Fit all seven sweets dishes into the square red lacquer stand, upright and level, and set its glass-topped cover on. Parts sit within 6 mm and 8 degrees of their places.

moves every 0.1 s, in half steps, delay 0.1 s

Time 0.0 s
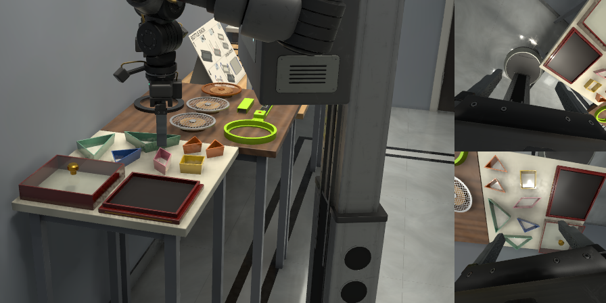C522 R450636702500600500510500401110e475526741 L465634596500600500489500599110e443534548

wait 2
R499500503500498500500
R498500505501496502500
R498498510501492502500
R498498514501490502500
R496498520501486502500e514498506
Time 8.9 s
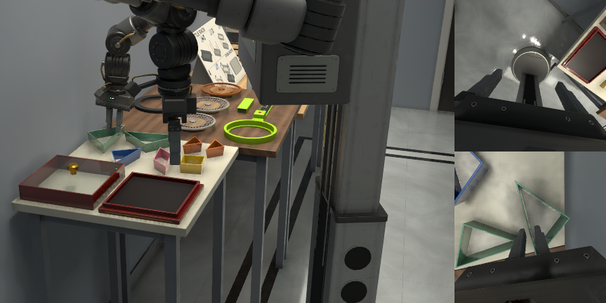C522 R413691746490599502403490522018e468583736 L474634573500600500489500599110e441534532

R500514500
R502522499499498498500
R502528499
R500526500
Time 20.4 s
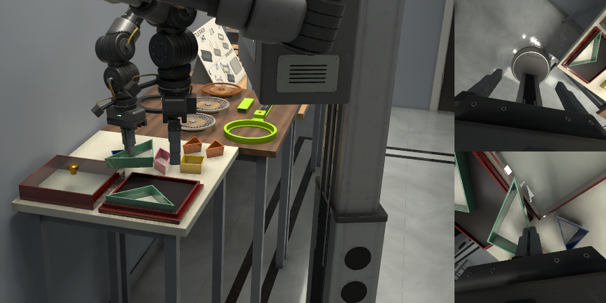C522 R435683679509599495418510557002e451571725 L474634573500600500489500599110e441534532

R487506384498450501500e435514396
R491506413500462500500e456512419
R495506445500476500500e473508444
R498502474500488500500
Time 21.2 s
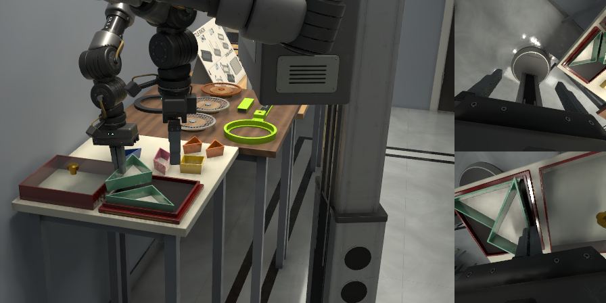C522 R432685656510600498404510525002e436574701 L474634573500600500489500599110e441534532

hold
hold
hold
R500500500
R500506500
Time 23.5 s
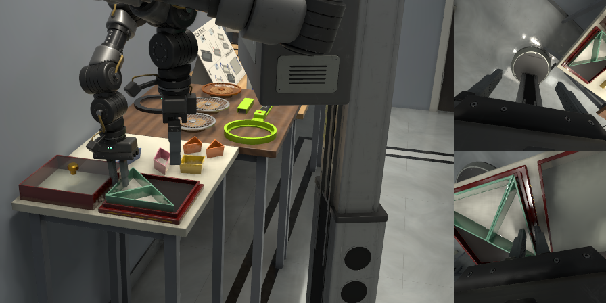C522 R432695656510599497404510525018e437581699 L474634573500600500489500599110e441535532

R500470500
R501460502
R506464513
R517480530500502500500
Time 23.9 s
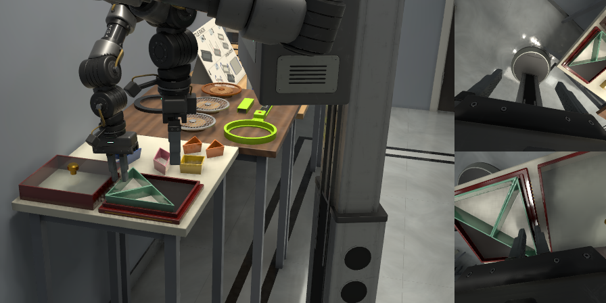C522 R432689656510599497404510525018e437577702 L474634573500600500489500599110e441535532

R531496558e533500562
R547500591500504500500e557504592
R558500618500506500500
R564500631500506500500
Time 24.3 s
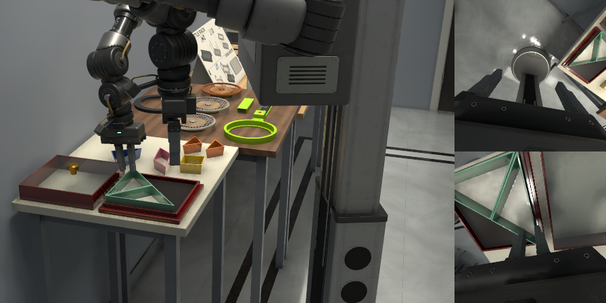C522 R438687667510599497404510527018e443577713 L474634572500600500489500599110e441535531

R570502633500506500500e599488612
R569500631500506500500e613488607
R568500634500506500500e616482595
R568502634500506500500
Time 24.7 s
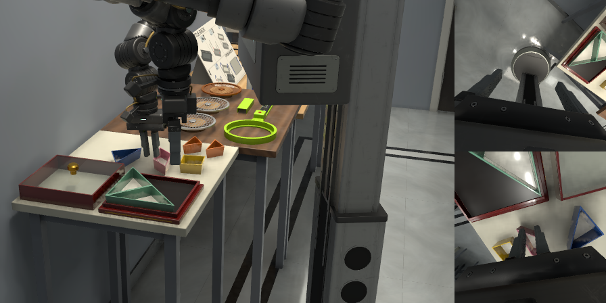C522 R451687693510599497405510531018e463574735 L474634573500600500489500599110e441535532

R569508631500506500500
R570512633500506500500
R563514623500504500500
R552514606500504500500
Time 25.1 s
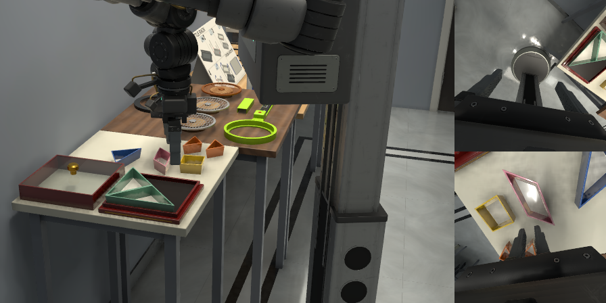C522 R465689720509599496407510535018e484570749 L474634573500600500489500599110e441535532

R538510577
R522506545
R510504520502502499500
R503502505
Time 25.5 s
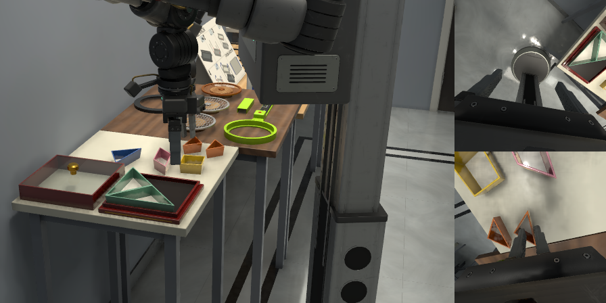C522 R473691737509599496407510536018e494567753 L474634573500600500489500599110e441535532

hold
hold
hold
R500502500
R500506500
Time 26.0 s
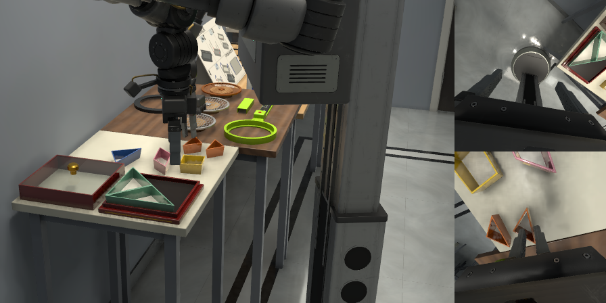C522 R474691737510599496408510537018e494567753 L474634573500600500489500599110e441535532

R502514499499500503500
R501522497
R502526499500502500500
R500526500
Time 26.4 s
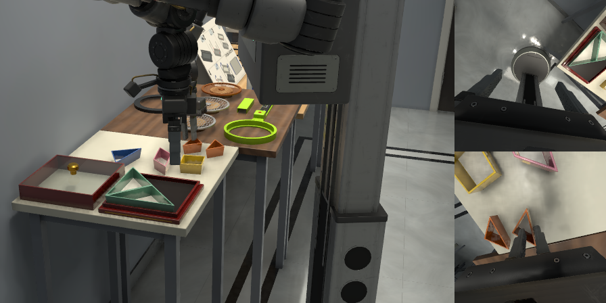C522 R474694737509600496408510537018e493569752 L474634573500600500489500599110e441535532

R498520501
R499512498500500500482
hold
hold
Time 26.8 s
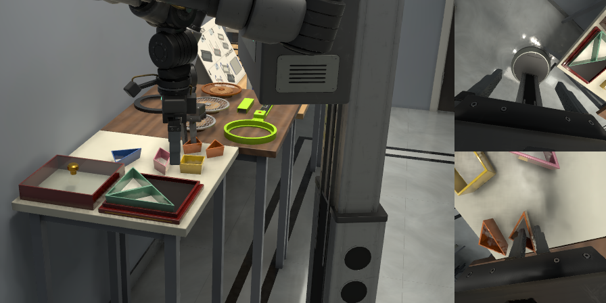C522 R474698737509599496408510538018e490572751 L474634573500600500489500599110e441535532

R500498500
hold
R497490495500502500500
R493480486500508500500
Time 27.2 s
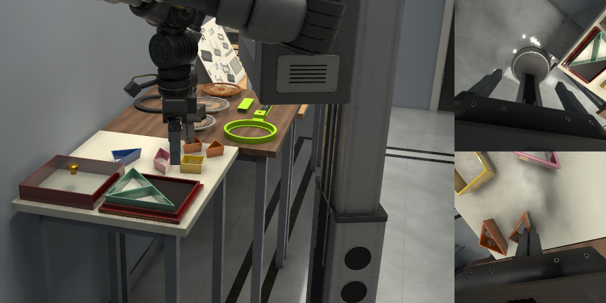C522 R474698737509599496408510538002e490572751 L474634573500600500489500599110e441535532

R485454465500522500500
R478436442500540500500
R467432414500556500500
R460444397500568500500
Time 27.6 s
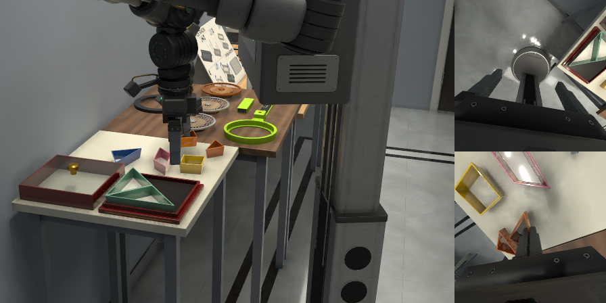C522 R470688729508600494417510555002e493568752 L474634573500600500489500599110e441535532

R455466386500572500500
R454486384499576498500
R454498384499576498500
R454502384498578501500
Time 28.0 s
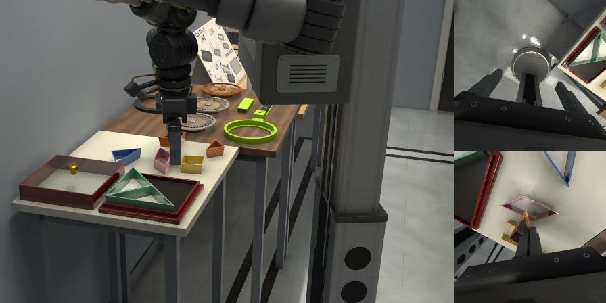C522 R461682706504599491454510588002e486569750 L474634573500600500489500599110e441535532

R456504383498576501500e420534450
R458506387500574500500
R461504403500564500500
R469506424500552500500
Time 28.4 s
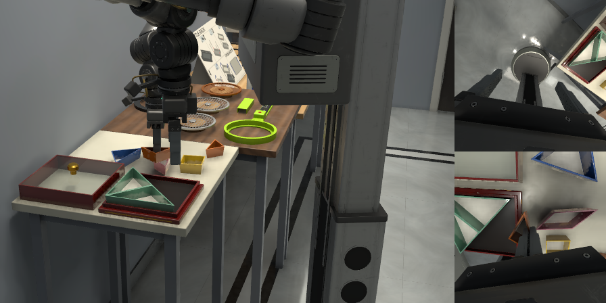C522 R452683684499599490503510599002e470576740 L474634573500600500489500599110e441535532

R481504452500534500500
R490504476500518500500
R496500493498508501500
hold
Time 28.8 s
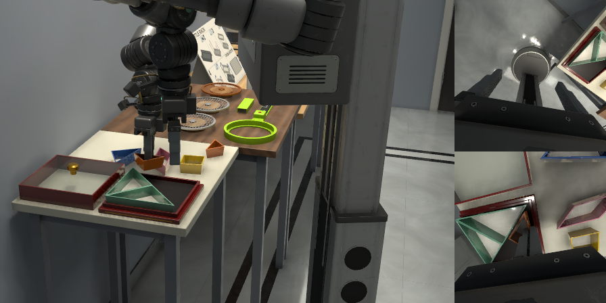C522 R449684675497599490524510596002e462581733 L474634572500600500489500599110e441534532

hold
hold
hold
R499502498502500499500
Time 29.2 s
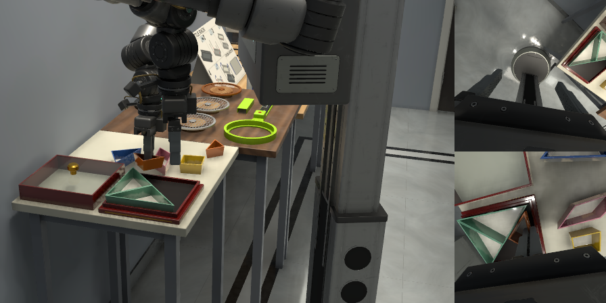C522 R449684675497599489525511596002e462581733 L474634573500600500489500599110e441535532

R499508498
R499518498502500499500
R500528500
R500536500502500499500
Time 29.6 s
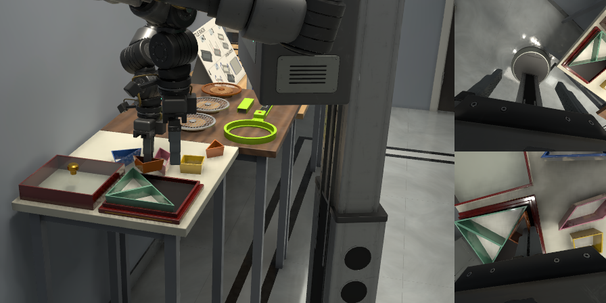C522 R448688675497600491525510596002e461583731 L474634573500600500489500599110e441535532

R500538500
R500530500
R501522502
hold
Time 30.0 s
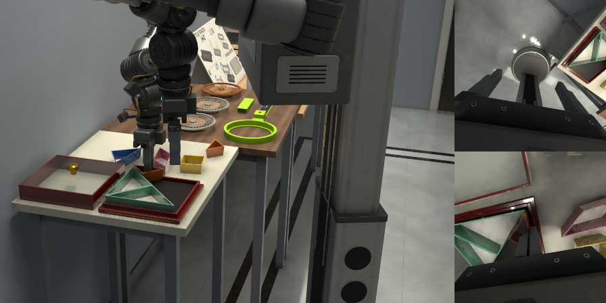C522 R448694675498600491525509596002e461586730 L474634573500600500489500599110e441535532

R501504502
hold
R500500500
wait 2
R500500500500500500516
hold
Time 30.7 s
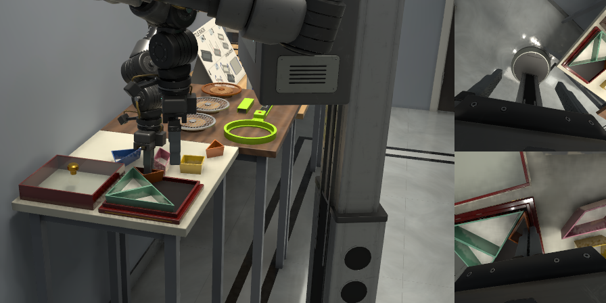C522 R448695675498600491525509596002e461587729 L474634573500600500489500599110e441535532

hold
hold
R504494503
R508484507
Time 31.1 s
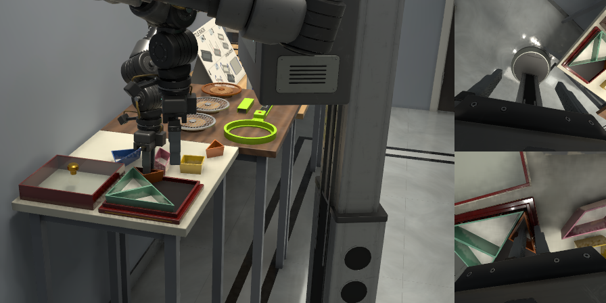C522 R448695675498600491525509596018e462587730 L474634573500600500489500599110e441535532

R520470523500498500500
R543460546499494498500
R567466572499492498500
R586480594498490501500
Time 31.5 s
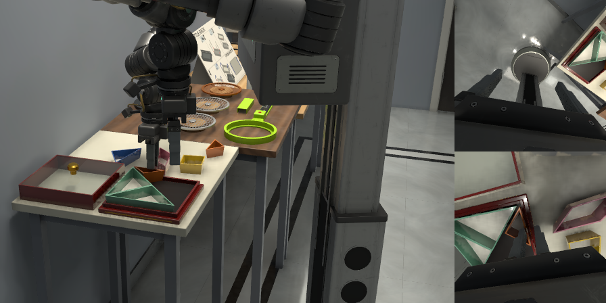C522 R452690680498600491523509597018e466583735 L474634572500600500489500599110e441535532

R595496603498488501500e606456570
R597502602500488500500
R579508584500490500500
R556514559
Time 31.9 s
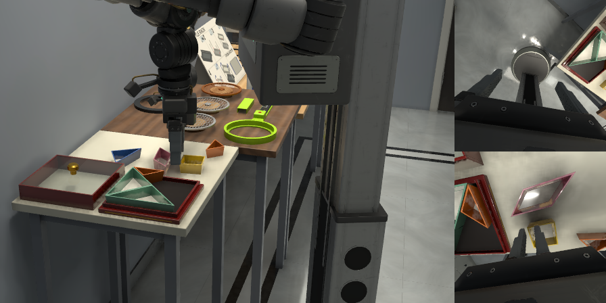C522 R473687701499600490515510598018e490573751 L474634573500600500489500599110e441535531

R534518537500496500500
R515514517
R504510505
R500504500
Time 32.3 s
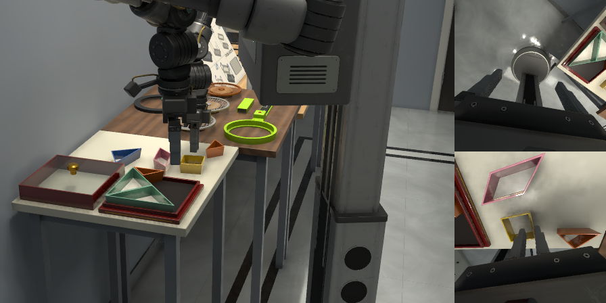C522 R479690708499599490512510599018e494572752 L474634573500600500489500599110e441534531

hold
hold
R499502498
R497506499
R498516501498500501500
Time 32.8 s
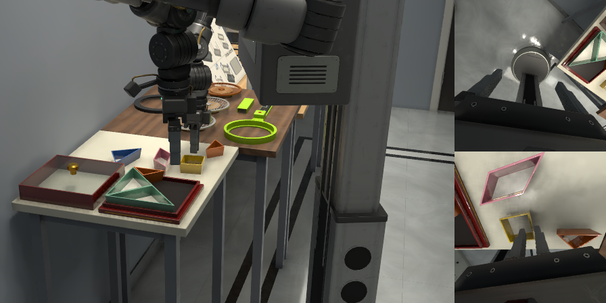C522 R479691708499600490513510599018e493573752 L474634573500600500489500599110e441534532

R498524501
R500528500
R500526500
R502518499
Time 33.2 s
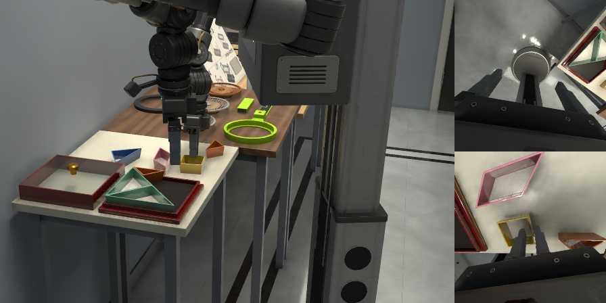C522 R478696708499599489513511599018e492576750 L474634573500600500489500599110e441534532

R499510498500500500482
R502504499
hold
hold
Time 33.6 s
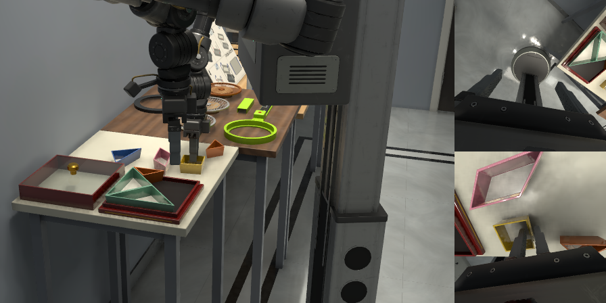C522 R478698708499599489512511599004e491577750 L474634573500600500489500599110e441534532

R499498498
R497490495500504500500
R495478485500510500500
R488454461500524500500
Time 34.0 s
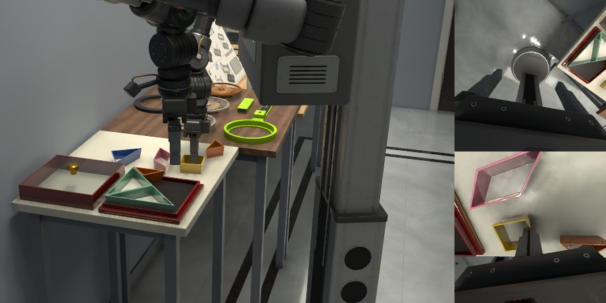C522 R478698707499599489513511599002e491577750 L474634573500600500489500599110e441535532

R477434435500538500500
R467432405500556500500
R460444386500568500500e418520460
R455468377500574500500e387542433
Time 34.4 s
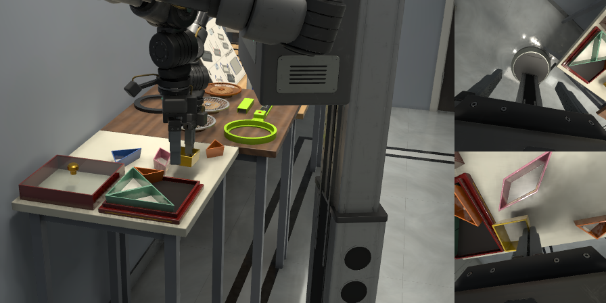C522 R474687696496599490537511592002e488575749 L474634573500600500489500599110e441534532

R455490382501574497500
R464504395499566498500
R471508414500554500500
R484508445500536500500
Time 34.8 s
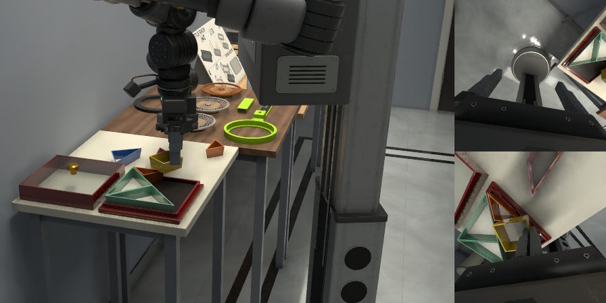C522 R466683673492599493576510564002e465584734 L474634572500600500489500599110e441534532

R492506470500518500500
R498502492500508500500
hold
hold
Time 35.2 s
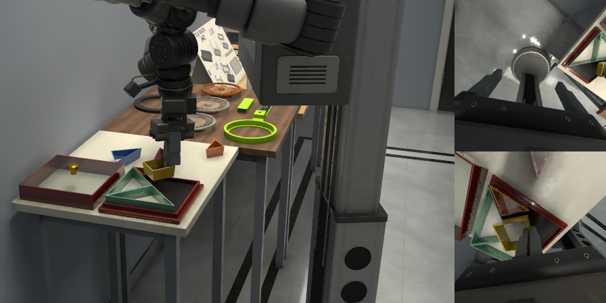C522 R463684665491599495586510550002e458588725 L474634573500600500489500599110e441534532

hold
hold
R500502500
R500506500
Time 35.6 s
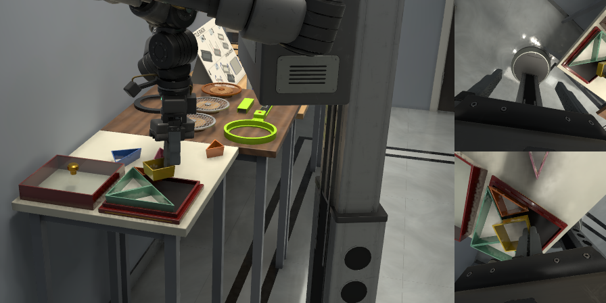C522 R463684665491599495586510550002e458588725 L474634573500600500489500599110e441535532

R500518500
R500528500
R501536502
R500536500
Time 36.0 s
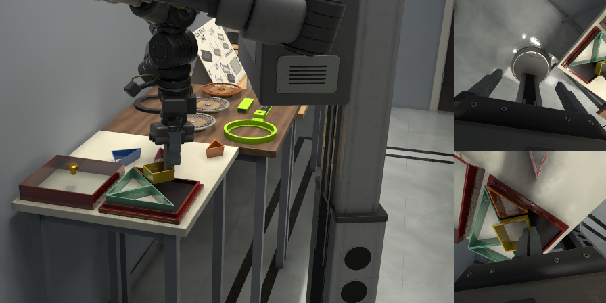C522 R463689665492600495586510550002e459591725 L474634573500600500489500599110e441535532

R502532499
R500522500
R500512500
hold
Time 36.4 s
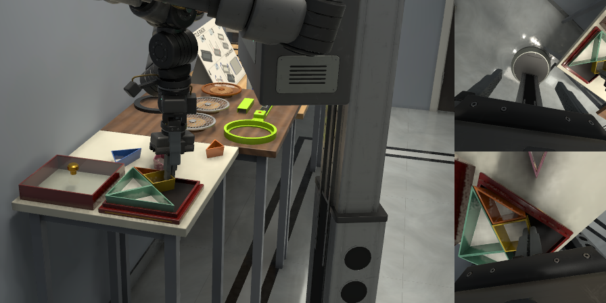C522 R463694665491599495586510550002e461594725 L474634573500600500489500599110e441534532

hold
R502502499500500500516
hold
hold
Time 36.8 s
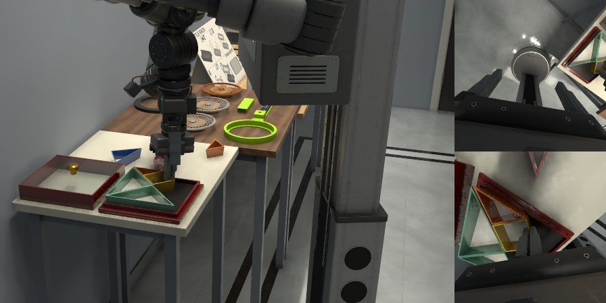C522 R463695665491599495586510550002e461594725 L474634573500600500489500599110e441535532

hold
R500498500
R500488500
R500478500
